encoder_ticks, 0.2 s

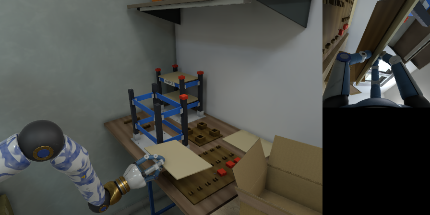R joints 13 63 15 106 -9 -90 -12, 721 -4 137, 98 -1 21, -21 0 98, 4, tips 0 -21 143, 5 -1 145, -5 -1 145. Torso joints 574. Base. Camera 372 -611 649, 48 79 -40, 84 -54 -7
2198,2770,2220,3258,1951,1029,1914,4,0,-21,143,5,-1,145,-5,-1,145,574,0,0,2048

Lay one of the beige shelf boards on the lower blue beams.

2198,2771,2220,3258,1950,1026,1914,28,0,-1,133,-27,-16,115,28,-16,114,574,0,0,2048
